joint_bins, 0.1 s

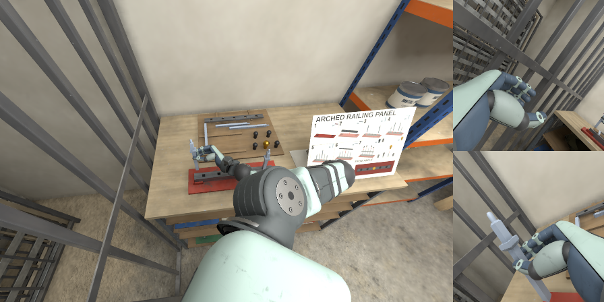R joints 122 134 10 123 -34 -2 -50, 372 -389 145, 86 50 -5, 50 -86 2, 7, tips 12 23 104, 17 44 105, 3 42 106, -11 40 102. L joints 94 135 -15 103 -62 -75 -49, 50 266 118, 38 -92 2, -91 -38 -15, 29, tips 12 -19 104, 18 -60 106, 3 -60 105, -11 -60 102. Torso joints 810. Base. Head -64 52. Camera 81 -68 687, 27 -56 -78, -90 -44 0

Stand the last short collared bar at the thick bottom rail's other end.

124 127 122 125 117 113 125 0 128 128 128 128 128 128 128 128 128 128 128 128 128 128 128 128 128 128 128 90 128 128 128 128 128 128 128 128 128 128 128 128 128 128 128 128 128 128
